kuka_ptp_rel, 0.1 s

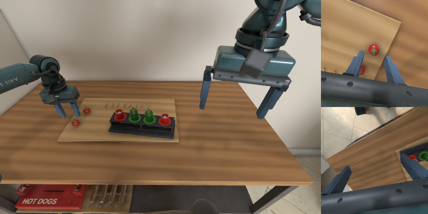R joints 114 27 -88 104 -66 97 -101, 387 -66 273, 0 0 -100, 0 100 0, 110. L joints 75 75 -78 85 -93 88 -149, 444 489 70, -1 0 -100, -36 93 0, 45. Torso joints 383. Base. Camera 111 21 481, 74 19 -65, 25 -97 0

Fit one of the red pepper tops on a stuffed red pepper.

L: PTP_REL {A1 -0.89, A2 -0.17, A3 -0.28, A4 -0.24, A5 -0.17, A6 -1.17, A7 -0.05}
